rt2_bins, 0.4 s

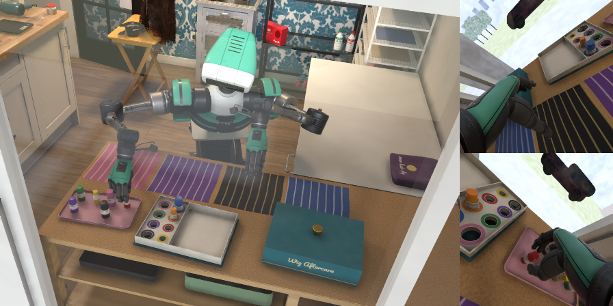R 601 -440 863, 0 0 -100, 96 -29 1, 34, tips 15 23 124, 24 71 125, 6 71 125, -10 40 66, -21 39 60. L 585 22 976, 0 0 -100, -96 29 0, 96, tips 15 12 123, 21 -106 124, 4 -106 125, -13 -107 122, -28 -104 102. Base. Camera 1880 -330 1993, -79 17 -59, 16 99 7

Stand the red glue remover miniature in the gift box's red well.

0 128 128 128 128 128 128 195 128 133 128 128 122 129 128 125 128 128 128 128 128 128 128 128 128 128 128 128 128 0 128 128 128 128 128 128 128 128 128 128 128 128 128 128 128 128 128 128
